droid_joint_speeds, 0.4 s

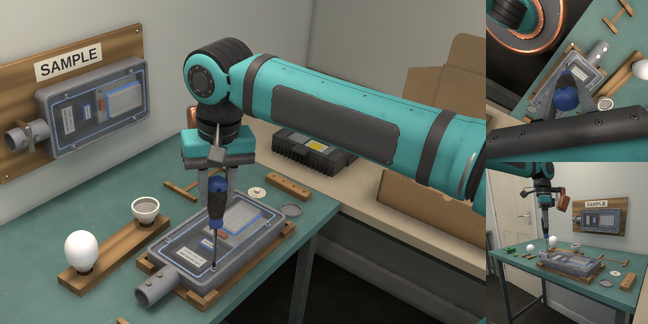R joints -25 -26 116 0 90 40, 360 137 214, 0 0 -100, 27 96 0, 31. Camera -264 468 751, 71 -43 -55, -49 -87 5

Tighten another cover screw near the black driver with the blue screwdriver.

[0.01, 0.00, 0.00, 0.00, 0.01, 2.07, 0.80]
